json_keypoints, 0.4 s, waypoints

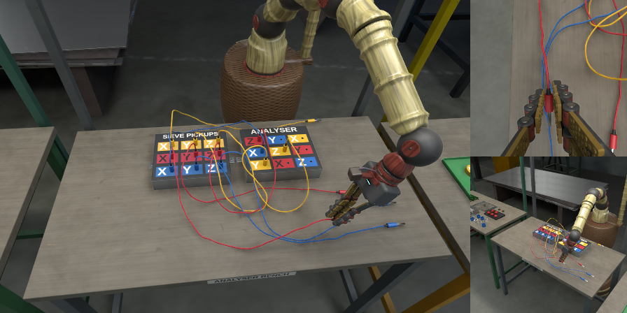R 779 71 104, 2 -37 -93, -100 -5 0, 13. Base. Camera 1162 -269 809, -66 10 -75, 11 99 3
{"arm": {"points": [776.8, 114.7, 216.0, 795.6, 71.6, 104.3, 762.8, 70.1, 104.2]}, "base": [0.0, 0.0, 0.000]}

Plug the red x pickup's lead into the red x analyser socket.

{"arm": {"points": [723.7, 151.2, 232.0, 736.0, 65.1, 148.8, 716.0, 64.6, 148.8]}, "base": [0.0, 0.2, 0.000]}
